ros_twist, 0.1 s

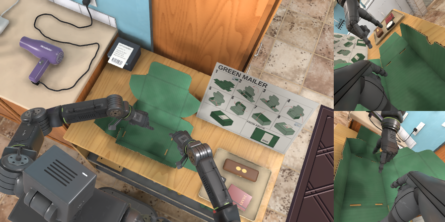R 442 -158 885, -1 11 -99, 58 81 8, 60, tips 13 -10 103, 13 87 104, 5 36 62, -8 34 55, -18 33 50. L 465 13 844, 10 2 -99, -15 99 1, 61, tips 13 11 103, 13 -89 104, 5 -37 62, -8 -34 55, -18 -33 50. Base. Camera 86 -252 2230, 33 13 -94, 41 -91 2

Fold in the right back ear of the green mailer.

right_twist: {linear: {x: -0.032, y: -0.033, z: 0.010}, angular: {x: 0.09, y: 0.06, z: -0.35}}
right_gripper: {position: 0.060}
right_thumb: {thumb_x: 0.000, thumb_y: 0.000, thumb_z: 0.000}
right_index: {index_x: 0.000, index_y: 0.000, index_z: 0.000}
right_middle: {middle_x: 0.000, middle_y: 0.000, middle_z: 0.000}
right_ring: {ring_x: 0.000, ring_y: 0.000, ring_z: 0.000}
right_little: {little_x: 0.000, little_y: 0.000, little_z: 0.000}
left_twist: {linear: {x: -0.001, y: 0.000, z: -0.130}, angular: {x: 0.00, y: 0.00, z: 0.00}}
left_gripper: {position: 0.061}
left_thumb: {thumb_x: 0.000, thumb_y: 0.000, thumb_z: 0.000}
left_index: {index_x: 0.000, index_y: 0.000, index_z: 0.000}
left_middle: {middle_x: 0.000, middle_y: 0.000, middle_z: 0.000}
left_ring: {ring_x: 0.000, ring_y: 0.000, ring_z: 0.000}
left_little: {little_x: 0.000, little_y: 0.000, little_z: 0.000}
cmd_vel: {linear: {x: 0.000, y: 0.000}, angular: {z: 0.00}}
